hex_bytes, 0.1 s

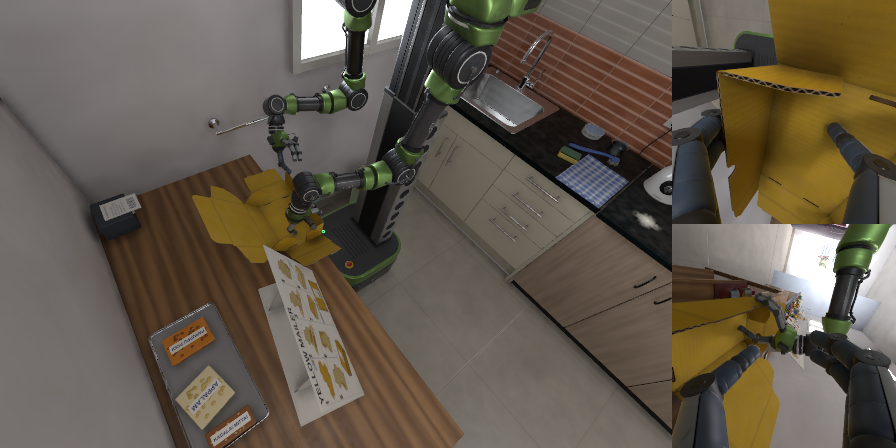R -77 829 848, 50 20 -84, 41 -91 2, 54, tips 0 -36 146, 12 36 147, -12 36 147. L -11 952 673, 24 91 32, -72 40 -58, 97, tips 0 57 146, 12 -56 147, -12 -57 147. Base. Camera 1834, 9 81 58, 99 -11 0

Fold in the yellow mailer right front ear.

8BA7CC78182C82D85BB6580080D7FA80080080080080080080080080080080080037A800800800800800800800800800800800800
